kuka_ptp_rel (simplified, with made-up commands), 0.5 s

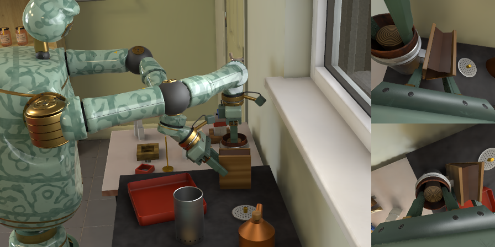R joints 105 2 -103 47 -110 101 -149, 632 -54 132, 0 -2 -100, -33 -94 2, 44. L joints 103 -5 -116 85 -155 68 -103, 571 -120 79, 66 -24 -71, -34 -94 -1, 44. Torso joints 257. Base. Camera 90 -1549 885, 23 89 -40, 96 -27 -5

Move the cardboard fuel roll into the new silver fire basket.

R: PTP_REL {A1 5.00, A2 1.21, A3 0.02, A4 3.54, A5 0.39, A6 2.92, A7 0.66}
R: GRIP(42.8)
L: GRIP(34.2)
